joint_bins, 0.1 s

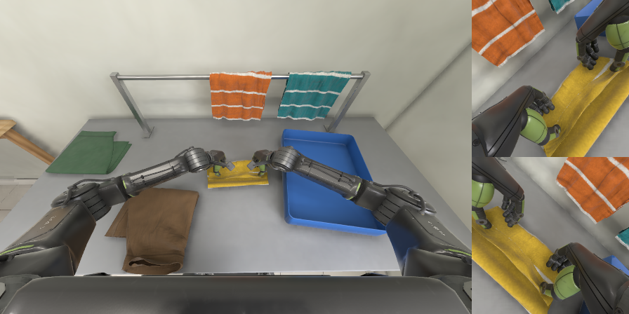R joints 45 37 -68 104 30 -62 51, 487 -97 20, -3 7 -100, 96 27 -1, 31, tips 15 24 124, 21 70 125, 4 70 125, -13 70 122, -27 73 110. L joints 47 33 -72 103 27 -65 56, 486 68 20, -2 -6 -100, -97 25 0, 31, tips 15 -24 124, 21 -70 125, 4 -70 125, -13 -71 122, -28 -72 110. Torso joints 430. Base. Head 0 52. Camera 98 0 612, 61 0 -79, 0 -100 0

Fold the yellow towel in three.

128 128 128 128 128 128 128 83 128 129 128 128 128 128 128 128 128 128 126 128 128 126 128 128 128 128 128 128 128 128 83 128 128 128 128 128 128 128 128 128 128 128 128 128 128 128 128 128 128 128 128 128
